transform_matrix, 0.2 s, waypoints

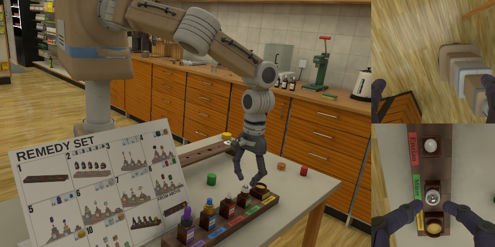R 289 -622 115, 0 0 -100, -19 98 -1, 26, tips 0 -22 146, 0 21 146. L 345 322 418, 0 0 -100, 0 -100 0, 126, tips 0 75 146, 0 -74 147. Base. Camera -261 -1216 547, 46 82 -33, 88 -47 6
right matrix: -0.982 -0.188 0.002 0.289 -0.188 0.982 -0.005 -0.622 -0.001 -0.005 -1.000 0.115; gripper: 0.026; thumb: 0.000 -0.022 0.146; index: 0.000 0.021 0.146
left matrix: 1.000 0.001 -0.002 0.345 0.001 -1.000 0.001 0.322 -0.002 -0.001 -1.000 0.418; gripper: 0.126; thumb: 0.000 0.075 0.146; index: 0.000 -0.074 0.147
base: 0.000 0.000 0.000

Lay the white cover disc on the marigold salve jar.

right matrix: -0.982 -0.188 0.001 0.290 -0.188 0.982 -0.003 -0.622 0.000 -0.004 -1.000 0.135
left matrix: 1.000 0.001 -0.003 0.344 0.001 -1.000 0.000 0.322 -0.003 0.000 -1.000 0.418
